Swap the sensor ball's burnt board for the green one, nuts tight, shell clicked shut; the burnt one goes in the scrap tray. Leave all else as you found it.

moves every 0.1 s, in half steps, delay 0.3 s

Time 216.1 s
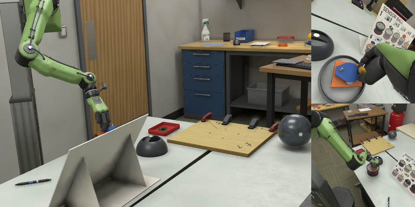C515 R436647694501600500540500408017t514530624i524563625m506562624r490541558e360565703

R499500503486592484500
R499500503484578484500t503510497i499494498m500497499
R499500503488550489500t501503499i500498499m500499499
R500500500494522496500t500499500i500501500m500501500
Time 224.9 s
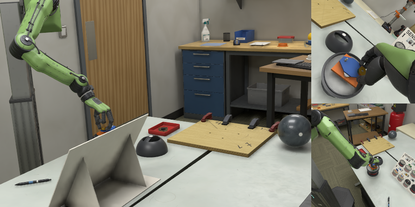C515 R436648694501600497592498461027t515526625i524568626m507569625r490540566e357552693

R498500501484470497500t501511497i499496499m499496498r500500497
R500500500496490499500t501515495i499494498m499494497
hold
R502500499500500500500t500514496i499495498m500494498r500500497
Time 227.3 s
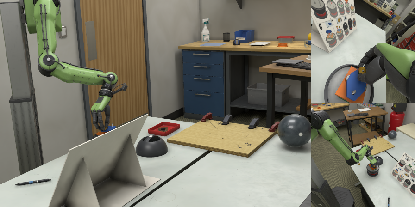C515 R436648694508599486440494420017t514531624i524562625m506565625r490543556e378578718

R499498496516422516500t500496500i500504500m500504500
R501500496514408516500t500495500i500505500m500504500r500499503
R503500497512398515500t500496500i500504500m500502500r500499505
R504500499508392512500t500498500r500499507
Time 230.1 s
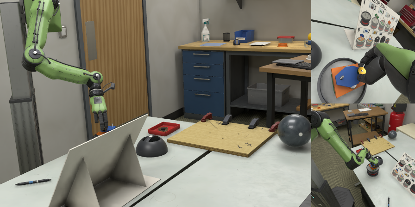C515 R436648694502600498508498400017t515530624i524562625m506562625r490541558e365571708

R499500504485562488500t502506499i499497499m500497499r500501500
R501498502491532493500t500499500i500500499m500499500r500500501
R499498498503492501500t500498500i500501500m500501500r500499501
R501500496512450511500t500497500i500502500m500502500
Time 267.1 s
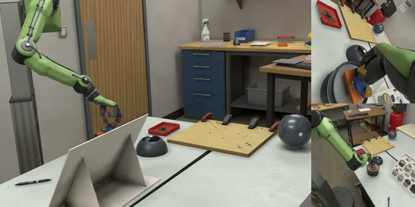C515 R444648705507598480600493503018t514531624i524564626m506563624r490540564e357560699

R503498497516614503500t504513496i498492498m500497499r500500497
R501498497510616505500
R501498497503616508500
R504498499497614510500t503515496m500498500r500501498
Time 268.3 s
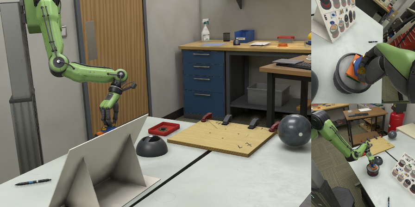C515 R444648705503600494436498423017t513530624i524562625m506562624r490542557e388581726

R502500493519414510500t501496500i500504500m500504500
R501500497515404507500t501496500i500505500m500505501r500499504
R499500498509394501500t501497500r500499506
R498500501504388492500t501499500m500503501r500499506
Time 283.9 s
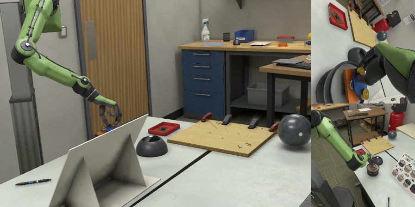C515 R444647705514595473597493525021t515528624i523564625m507563626r490540566e356560699

R505498496530600502500t502507498i500495499m500496499r500500497
R503498497526608501500t502509498i499494499
R503498497518614502500t502511497m500496499r500500497
R504498499512616504500t503512497
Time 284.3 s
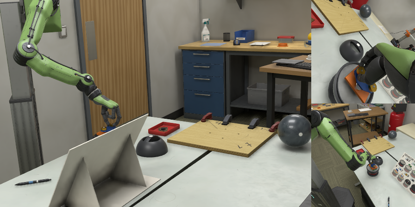C515 R444648705502600493594496466017t514530623i524564625m506561624r490540562e358562700

R504498499506616506500t503514497i499494499m500496499r500501497
R504498499499616509500
R504498501496610508500t504514496r500501498
R503498501491604503500
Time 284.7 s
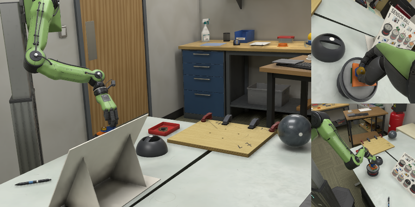C515 R444648705500600505538505408017t514529624i523562625m506560624r490540559e364572709

R503498501485596495500
R501498502481588490500r500501499
R503498501484564491500t502506498i500497499m500498499r500501500
R502500499490532495500t500499500i500500499m500499500r500500501
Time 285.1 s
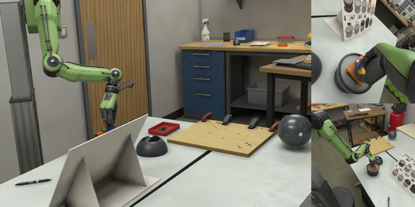C515 R444648705500600501461501408016t513530624i523562625m506560625r490541556e380580722

R502498495503490501500t500498500i500501500m500501500r500499501
R504498494513450508500t501497500i500503500m500502500
R504500494519422510500t501496500i500504500m500504499
R503500497516406509500t501495500i500505500m500507499r500499502
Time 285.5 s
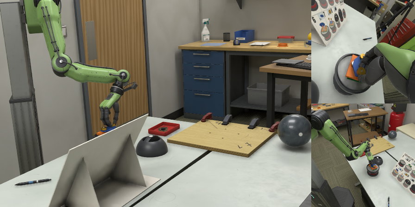C515 R444648705504600491430496429018t512529624i524563625m506561625r490542557e389581727

R501500497511396502500t501497500i500504500m500508500r500499505
R498502501507392495500t502499501m500505501r500499506
R498500501501388491500r500500506
R499500503497384492500m500499500
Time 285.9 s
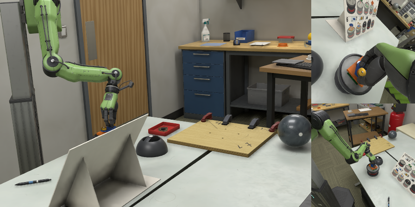C515 R445647705498600504482503402029t513524624i523568625m506567624r490541558e380580721

R499500504492384494500m500499500
R500502506486384496500t500503500r500500502
R498502507478390499500t500507499i500496500m500495500r500500501
R498502505472398499500
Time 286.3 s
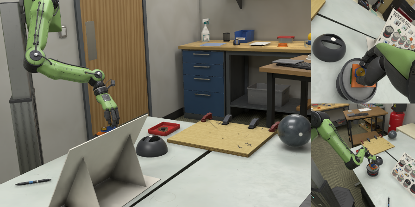C515 R444647705499600502561503421031t515523625i523569625m506570625r490540565e364571709

R498502505467406497500t500505500i500496500m500495500
R496502506464414496500t500499500i500496500m500495500
R496502501473440495500t499500500i500498500m500499500
R499504496486470496500t499505499m500499499
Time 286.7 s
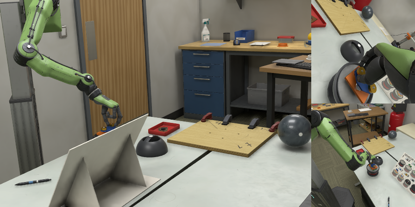C515 R444647705504599485599494488023t516528624i523566625m506566625r490540566e358562700

R501502497504510501500t500510497i499497499m500497498r500500497
R502500495523548505500t501511497
R504500494536576504500t501508498r500500497
R504498494537592502500t501508498i500495499m500496499r500500497
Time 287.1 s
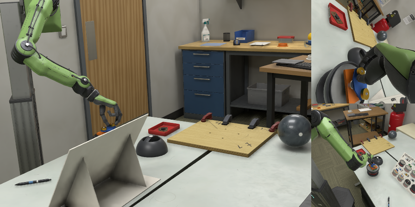C515 R444647705514595473597493525020t515529624i524564625m506564625r490540566e356559699

R504498494532602501500r500500497
R505498496526608501500r500500497
R503498497518614502500t502510498i499495498r500500497
R503498497512618504500t503512497i499495498m500497499
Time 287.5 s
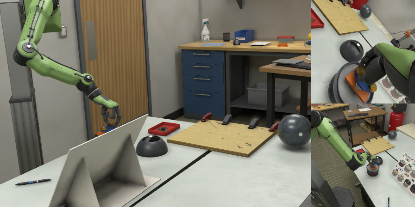C515 R444648705502600492594496467018t515530624i524564625m506562624r490540562e358562700

R503498497505616507500t504514496i499494498m500496499r500501498
R504498499499614509500i499495499r500501498
R504498499496610508500m500497499
R502498499490606501500r500501499
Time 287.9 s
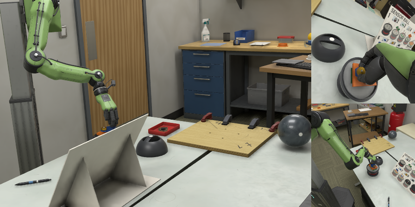C515 R444648705500600505538505408017t514530624i524562625m506561624r490540558e364572709

R501498502485598495500
R501498502481588490500t504513496r500501499
R502498499484564491500t502506498i499497499m500498499
R501498497490532495500t500499500i500499500m500499500r500499500
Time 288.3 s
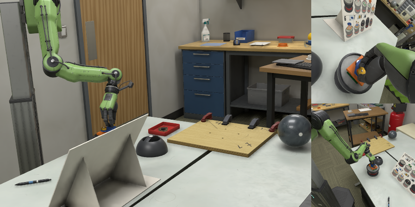C515 R444648705500600501461501408017t514530624i524563625m506561624r490542556e380580722

R501498497497510499500t500498500i500501500m500501500
R501500497500502500500t501497500i500503500m500503500
Rt501497500i500504500m500504500
R500500500500500500500t501496500i500505500m500506500r500499503
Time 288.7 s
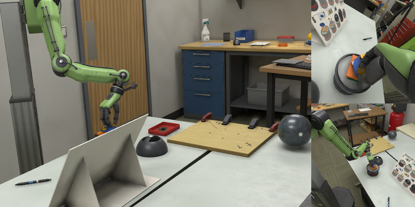C515 R444647705504599491429496430019t513528624i524563625m506562625r490542556e389581727

Rt501497500r500499505
Rr500500507
R499500498505482502500t501500500i500501500r500499506
R501500496513450508500r500500504
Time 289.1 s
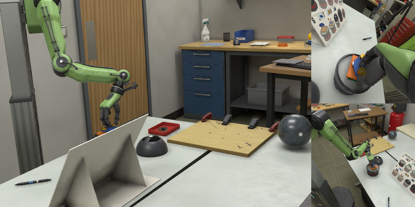C515 R444647705504599491429496430028t514524624i524568625m506567625r490541558e390581728

R502500495519424510500r500500503
R501500497516408509500
R499500498512400504500
R500500500507392495500
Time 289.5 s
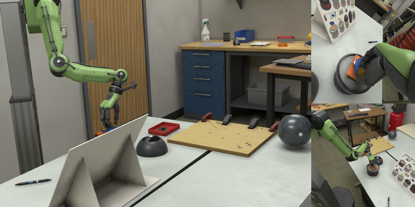C515 R444647705502600498447499415030t515524624i524569625m506569625r490540565e387581726

R501500502503386490500
R499500503497384492500
R499500504492384494500
R500500506486386496500
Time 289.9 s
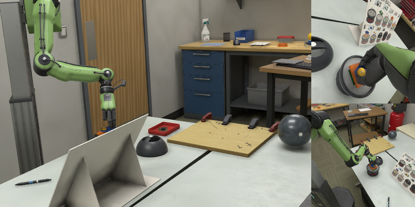C515 R444647704499600505520505402030t515524624i524569625m506569625r490540566e372577716

R500500506480390498500t500504500i500495500m500496500
R498502505472396499500
R498502505467404497500i500495500
R498502505464414496500t500503500i500495500m500496500
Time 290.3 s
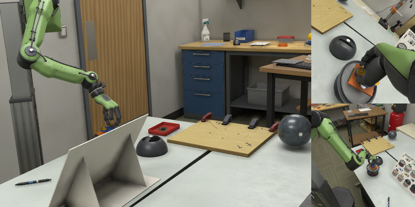C515 R444647705500600496587498451030t515524624i524569625m506569625r490540566e360566704

R495502504471436495500t500498500
R496502501484466497500t500501500i500499500m500501500
R499502498503506501500t500506499i499497499m500499500r500500498
R502500495522546503500t501512497i499494498m500497498r500500497
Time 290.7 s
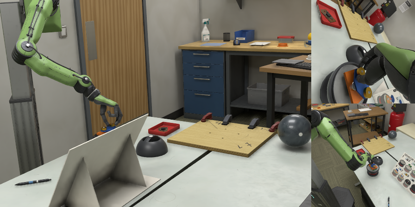C515 R444647706511596475598493517021t515527624i524563626m506564625r490540566e357560699

R504498494535574503500i499494498
R504498494537590502500t502508498i499494498m500496499r500500497
R504498494532600501500i499493498r500500497
R502498495526608501500m500498500
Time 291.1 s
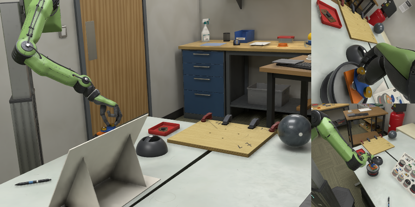C515 R444648705508598480600493503018t514530624i524563626m506563624r490540564e357560699

R502498495520612502500t502510498m500498499r500500497
R503498497512616504500t502512497i499493498m500497499
R501498497506616506500t503514496r500501497
R502498499499614509500
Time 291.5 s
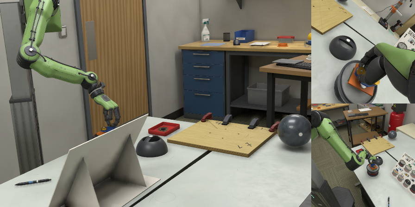C515 R444648705500600502567502426018t514529624i524562625m506562624r490540560e361568706

R502498499496610508500i498493498r500501498
R502498499491604503500r500501498
R500498500486598496500
R501498502481588490500
